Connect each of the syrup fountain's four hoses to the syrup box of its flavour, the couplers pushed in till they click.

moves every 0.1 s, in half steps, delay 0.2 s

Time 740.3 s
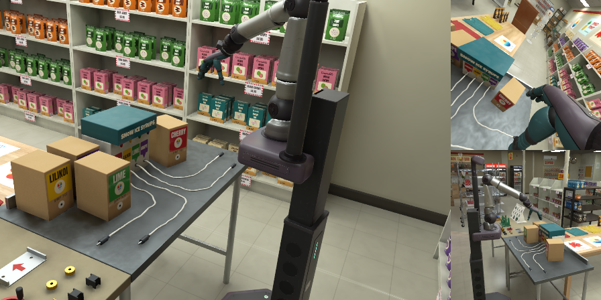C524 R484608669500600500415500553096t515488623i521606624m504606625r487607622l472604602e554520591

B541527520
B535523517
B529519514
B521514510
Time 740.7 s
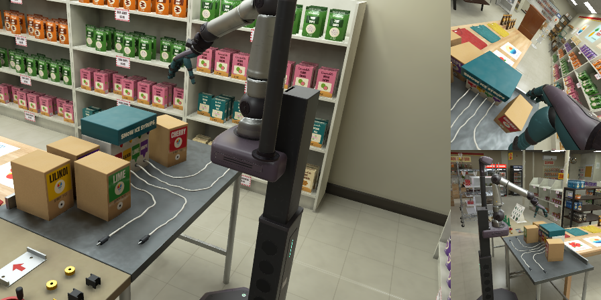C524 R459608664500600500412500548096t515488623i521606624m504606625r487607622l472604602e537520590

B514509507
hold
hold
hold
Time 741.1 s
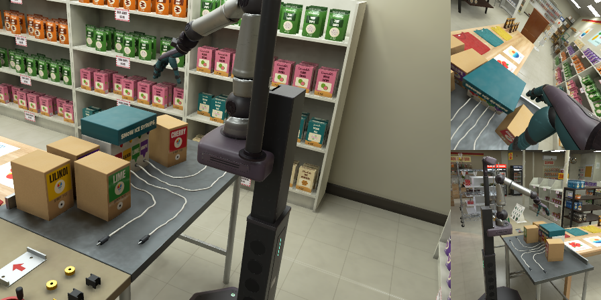C524 R447608660500600500411500546096t515488623i521606624m504606625r487607622l472604602e524520588

hold
hold
hold
hold
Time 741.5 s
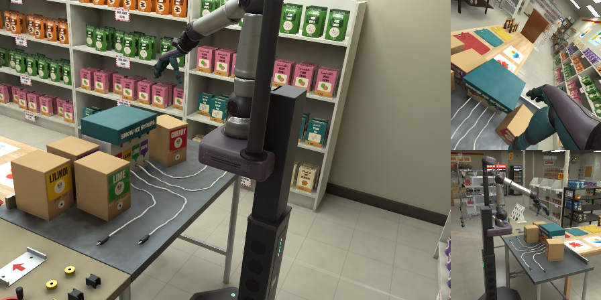C524 R448608661500600500411500546096t515488623i521606624m504606625r487607622l472604602e524520589

hold
hold
R502506499e500506500
R502518499e500520500
R502536499e500536500
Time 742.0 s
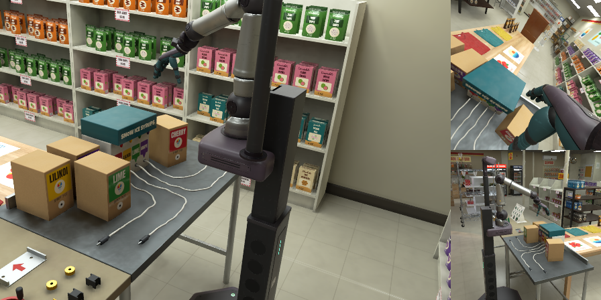C524 R447608661500600500411500546096t515488623i521606624m504606625r487607622l472604602e524520589

R503552501e499546503
R503562501e495550504
R502558499e497550503
R503550501e500550500
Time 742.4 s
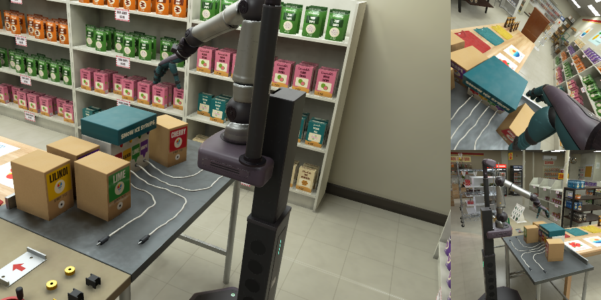C524 R447617660500600500411500546096t515488623i521606624m504606625r487607622l472604602e524528589

R502546499e502550499
R502548499e500550500
R500548500e500550500
R501546502e500550500
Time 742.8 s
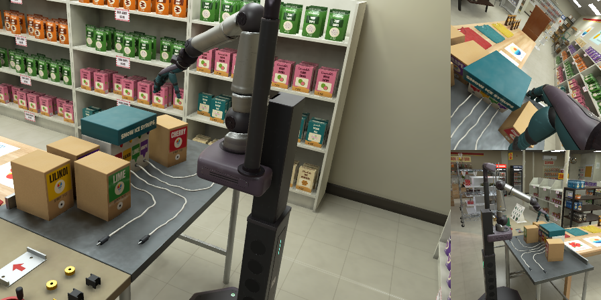C524 R447626660500600500411500546096t515488623i521606624m504606625r487607622l472604602e524537589

R503536501e503550497
R502522499e504536494
hold
hold
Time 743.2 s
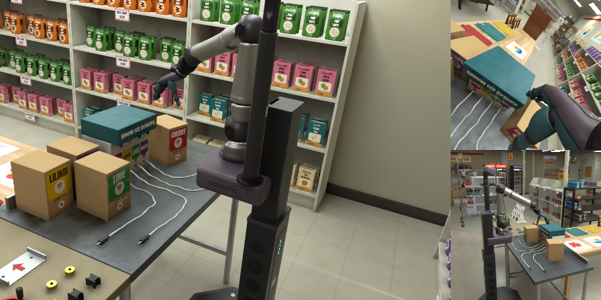C524 R447633661500600500411500546096t515488623i521606624m504606625r487607622l472604602e524543589

hold
hold
E498506
E492527
E484557
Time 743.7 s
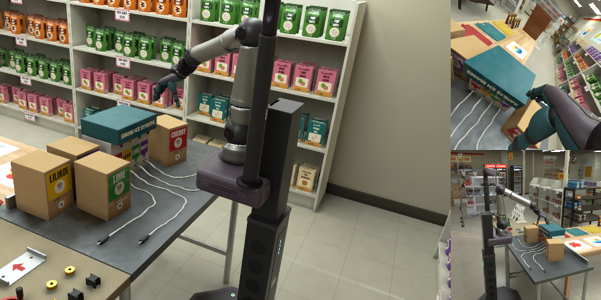C524 R447633660500600500411500546096t515488623i521606624m504606625r487607622l472604602e524546588

E476585
E472598
E475590
E483562
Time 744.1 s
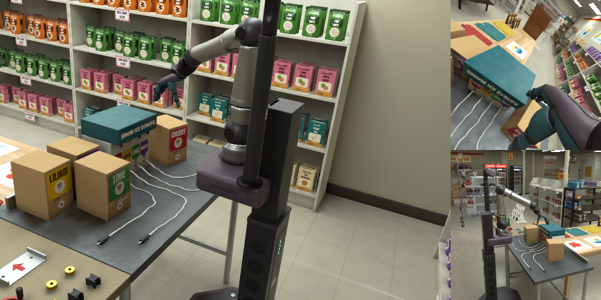C524 R447633660500600500411500546096t515488623i521606624m504606625r487607622l472604602e524546588

hold
hold
hold
hold
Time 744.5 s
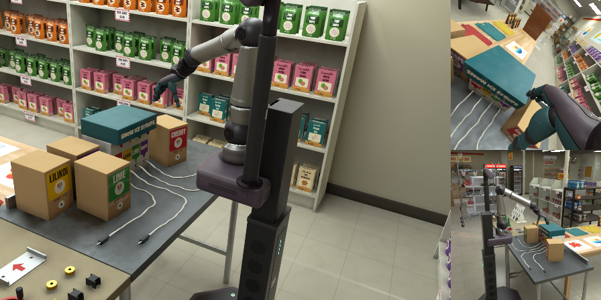C524 R447633660500600500411500546096t515488623i521606624m504606625r487607622l472604602e524546589

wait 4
Ri501500500m501500500r500484501l500495502
Ri502500500r500456492l502471507
Ri502500500m502500500r502438465l506442491
Rr503453448l507442463
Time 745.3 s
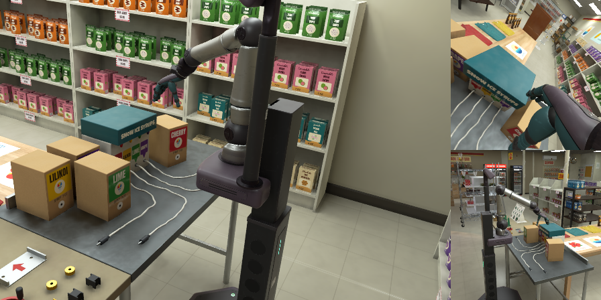C524 R447633660500600500411500546096t515488623i521606624m504606625r487603622l472603603e524546588

Rr502479458l505468455
Rl501493470
Rl500500490
Rt500503501i501496501m500496500r500501496l500500494
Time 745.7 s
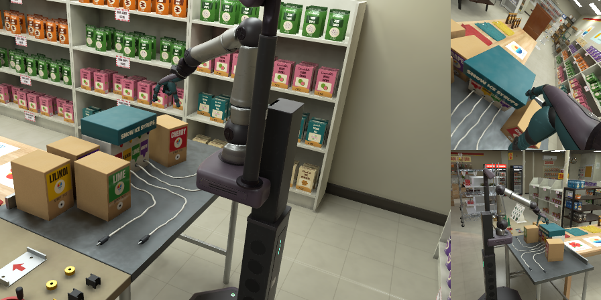C524 R447633660500600500411500546096t515488623i523606624m506606625r490540572l479538568e524546588

R482502492500498504500t500512501i500485501m500488500
R455506481500496509500m500488500
R417512466501494513500t500512500i500489500m500488500r500500499
R389516452503492517500t500511500i500489500m500488500
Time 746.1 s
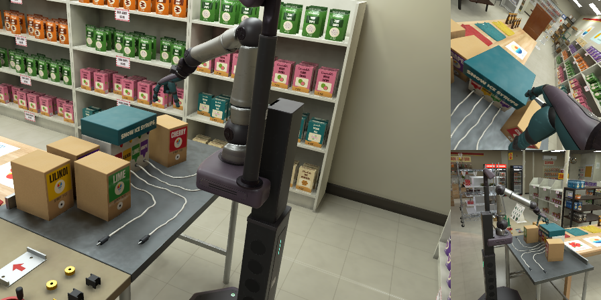C524 R446634660499600500411499545086t515495625i523595626m506598625r490540567l478539560e523546589

R375518439502492520500t500513500i500488500m500488500
R371520430501492522500t500513500i500489500m500488500
R376522421497494523500t500511500i500488500m500488500
R380524411497496523500t500510500i500495500m500488500
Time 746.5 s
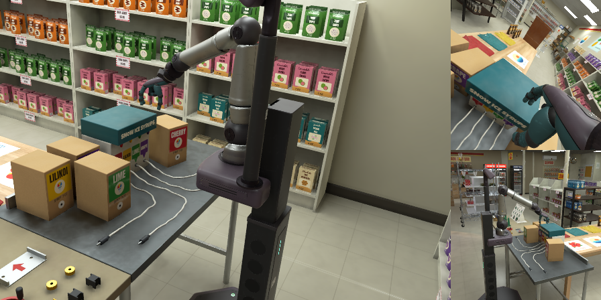C524 R426637651489599501409490541057t515510624i523581626m506583625r490540566l478539559e517546595

R388526402496498521500t500509500i500494500m500495500
R397528393495498519500t500503500m500496500
R406530385492500518500t500503500
R414532379491502517500t500505499i500496499m500495499r500500499
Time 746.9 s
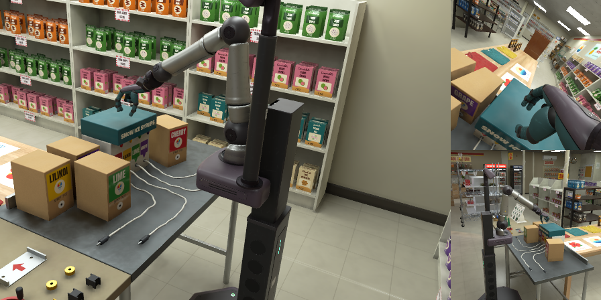C524 R403641635477597498410479539035t515522624i523572626m506572625r490540566l478539559e507548600

R424534373489504513500t500502500i500499500m500499500r501500500e434518505
R436538369488504511500r501500500e432520497
R453544366488506507500r500500501e434522489
R466548361487508505500r499500500e434524475
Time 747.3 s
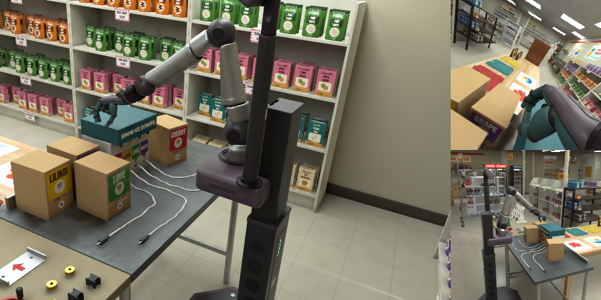C524 R387648613468594493413473542029t515525624i523569625m506569625r490540566l478539559e495551601

R480552358489510501500
R495554359490510499500
R512558361490512494500
R527560364490512490500
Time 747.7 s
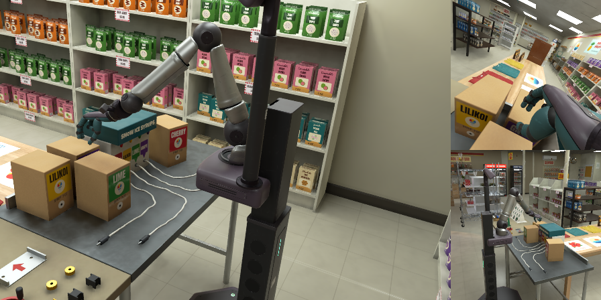C524 R381657588465593488416475548030t515524624i523569626m506569625r490540566l478539559e484555595

R543562368494512485500
R558562374497512483500
R572560379498512480500
R583558385502510478500
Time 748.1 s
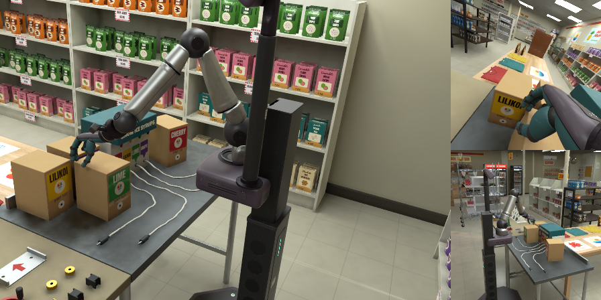C524 R386668564470594486418483555030t515524624i523569626m506569625r490540566l478539559e476559586

R594556393504510475500
R601556402506508474500
R597564419507508476500
R581578436507504480500
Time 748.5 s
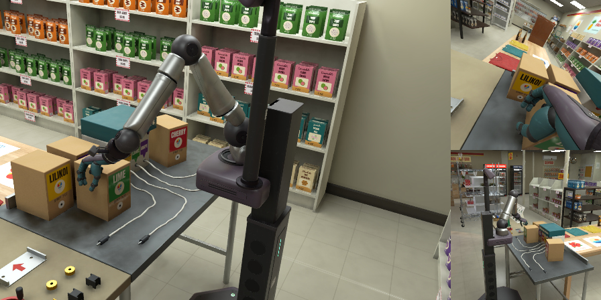C524 R401679543483598488421493561030t515524624i523569626m506569625r490540566l478539559e471564577

R555592460504502486500
R529602482
R511604496501502497500
R504604500
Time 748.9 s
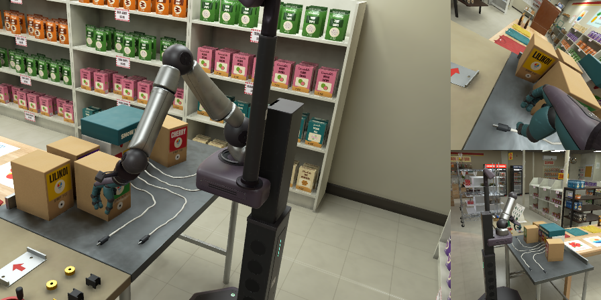C524 R414693532493599492422500563030t515524624i523569626m506569625r490540566l478539559e463573568

R503588501500500500500
R503570501
R503542501
hold
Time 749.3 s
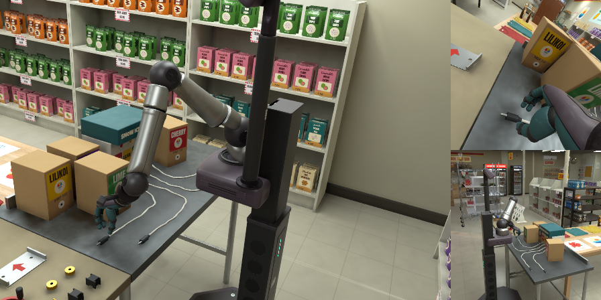C524 R415711532494600493422500563030t515524624i523569626m506569625r490540566l478539559e456584562

hold
hold
hold
hold
hold
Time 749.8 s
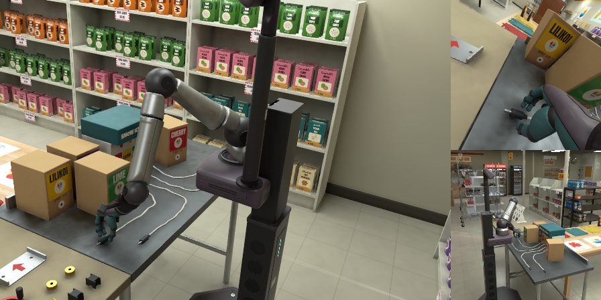C524 R415715532494600492422500563030t515524624i523569626m506569625r490540566l478539559e455586561

R504496503
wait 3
R499504498500504500500
R497508495500506500500
R497514495
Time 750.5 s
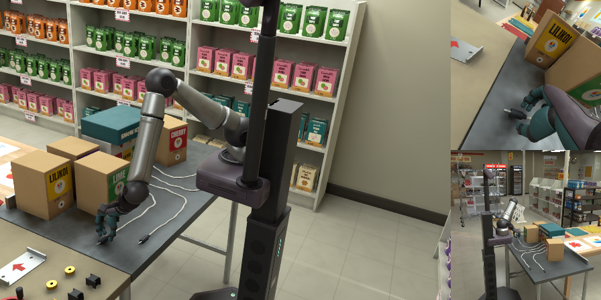C524 R415715532494600492422500563030t515524624i523569626m506569625r490540566l478539559e455586561

R499516498
hold
R503504501
hold
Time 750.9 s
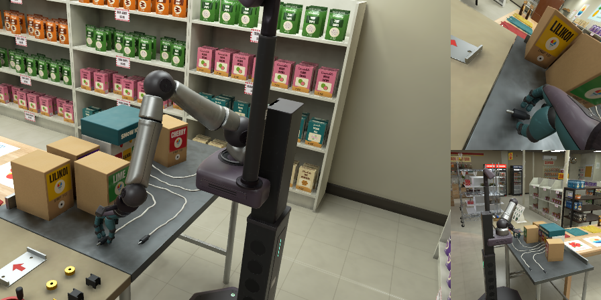C524 R414717532494600493424500565030t515524624i523569626m506569625r490540566l478539559e454589560

hold
Rt500505500i500494500m500496501
hold
Rt500505500i500494500
Rt500505500i500494500m500495500
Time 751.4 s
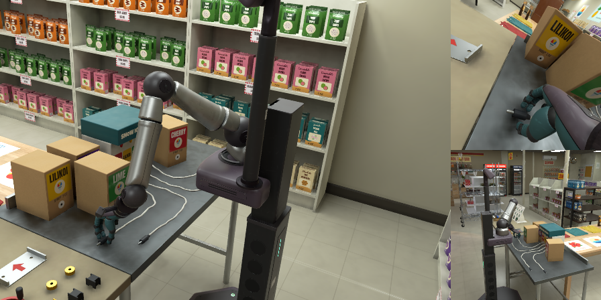C524 R414717532494600493424500565028t515525624i523568626m506569625r490540566l478539559e454589560

Rt500504500i500494500m500495500
Rt500504500i500494500
Rt500499500i500499500m500496501
Ri500499499m500496501
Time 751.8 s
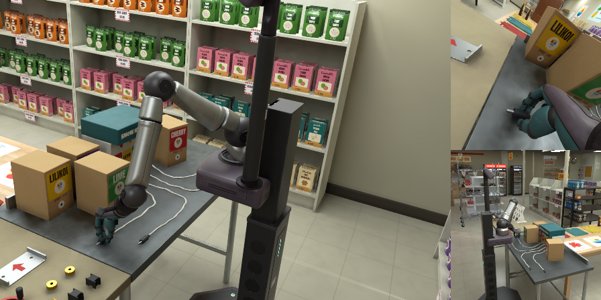C524 R414717532494600493424500565015t515531625i524560626m506562625r490540566l478539559e454589560

Rt500506499i499494499m500499500
Rt501517495i499490497m500497498r500500498l501501498
Rt502525491i498487495m500494496r500500497
Rt503526490i497486494m500491496l501501497
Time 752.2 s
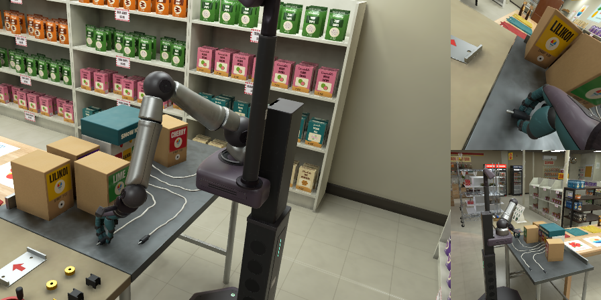C524 R414717532494600493424500565014t515530625i524559626m506560625r490540566l478539559e454589560

R504486503498506501500i497485495r500500497
R505458504496514500500i497485494m499490496r500500497l500500498
R509422516493526499500t504524491r500500497l500500498
R519392535489538497500r500500497l500500498
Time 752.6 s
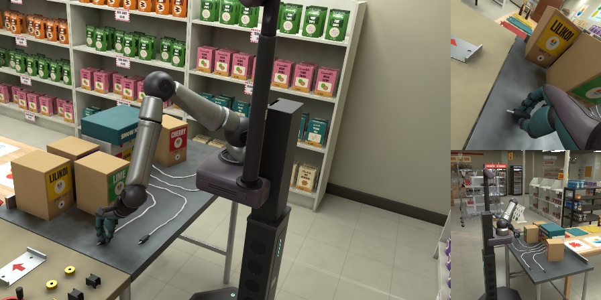C524 R414716532494600493425500566011t514533624i525558626m507561625r490540562l479540556e454587561

R532382562488546495500
R546388587486548496500r500501497l500501498
R556400604486548496500
R562408612486548496500
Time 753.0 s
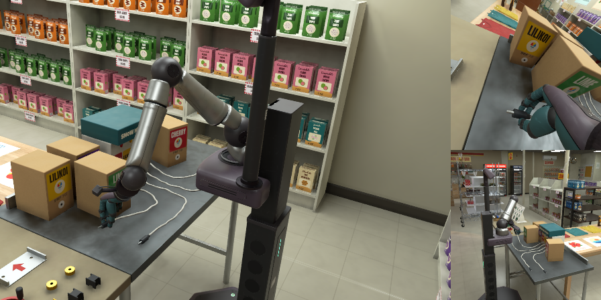C524 R418698538493599488443506582011t514533624i525558626m506560625r490540559l478540554e463572573

R564416618486548496500t505524491i496485494r500501498l500501498e601418574
R566424623488548495500
R569438628488548495500
R571450632486550496500r500502499
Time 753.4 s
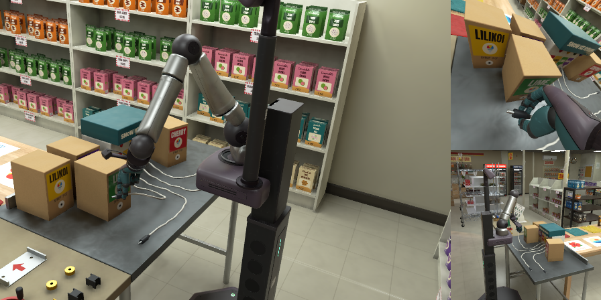C524 R427684555490598482465514593011t514533624i525558626m506560625r490541557l478541552e475560584

R573464635486550496500
R574476637486550496500
R574490637488548495500
R575498639488548495500
